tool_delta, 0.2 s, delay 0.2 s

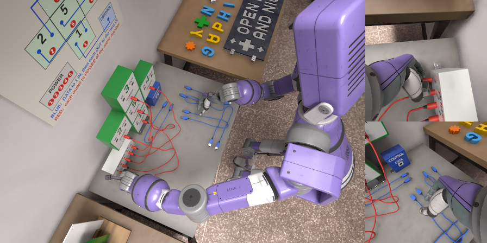R 80 994 435, -40 78 -47, -20 42 88, 13, tips 15 27 125, 15 66 126, 7 44 74, -10 40 66. L -290 1063 146, -26 65 71, 16 -70 70, 1, tips 16 -35 106, 19 -56 108, 7 -45 63, -10 -43 56. Base. Camera 1094, -1 93 36, 100 1 0

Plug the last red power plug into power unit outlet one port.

R501501501500500500501t500500500i500501500m500500500r500500500 L509501502500500500499t506479487i505519487m500500500r500500500 B500500500
